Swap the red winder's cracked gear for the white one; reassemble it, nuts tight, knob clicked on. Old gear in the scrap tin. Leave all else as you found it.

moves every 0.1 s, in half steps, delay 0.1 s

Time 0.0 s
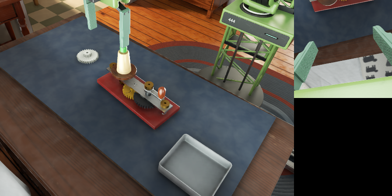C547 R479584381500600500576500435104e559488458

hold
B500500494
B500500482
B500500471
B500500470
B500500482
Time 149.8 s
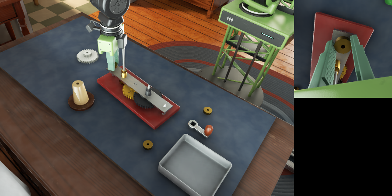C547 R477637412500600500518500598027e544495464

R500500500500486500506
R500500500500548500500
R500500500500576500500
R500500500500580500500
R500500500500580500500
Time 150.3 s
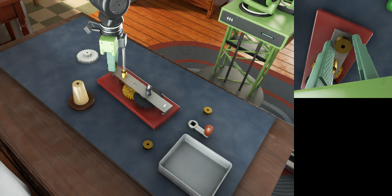C547 R477637412500600500521500598033e544495464

R500500500500580500500
R500500500500580500500
R500500500500580500500
R500500500500580500500
R500500500500580500500
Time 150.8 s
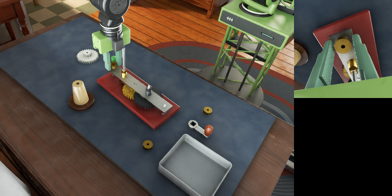C547 R477637412500600500582500557033e544495464

R500500500500580500500
R500500500500580500500
R500500500500544500467
R500500500500480498500
R500500500500436498500
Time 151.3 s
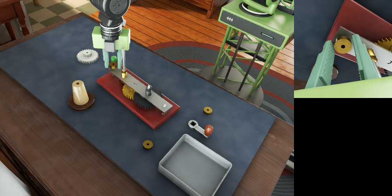C547 R477637412500600500600500495030e544495464

R500500500500420500500
R500500500500418500500
R500500500500420500500
R500500500500420500500
R500500500498420500500
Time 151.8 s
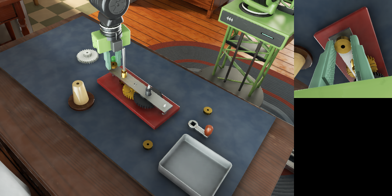C547 R477637412500600501584499554026e544495464

R500500500498420500500
R500500500500420500500
R500500500500420500500
R500500500500420500500
R500500500500426500500
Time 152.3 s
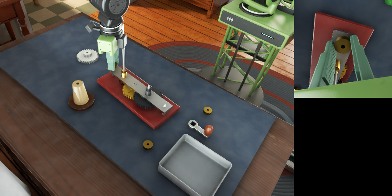C547 R477637412500600500517500598026e544495464

R500498500500454500500
R500494500500484500500
hold
hold
hold
